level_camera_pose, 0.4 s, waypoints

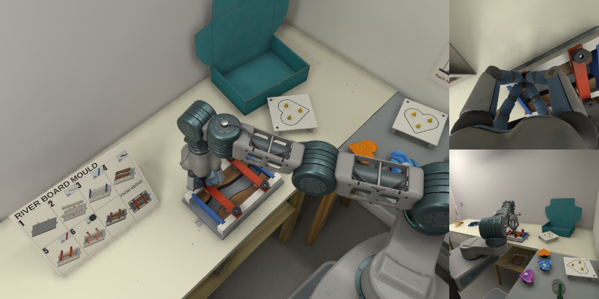R -67 982 559, 0 100 -1, 87 0 -49, 17, tips 0 -19 155, 18 0 155, 0 18 155, -18 0 155. Base. Camera 1049, -1 83 56, 100 1 0
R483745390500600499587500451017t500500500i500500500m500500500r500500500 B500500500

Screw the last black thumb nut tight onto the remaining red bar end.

R483746390500600499558500419018t500498500i502500500m500502500r498500500
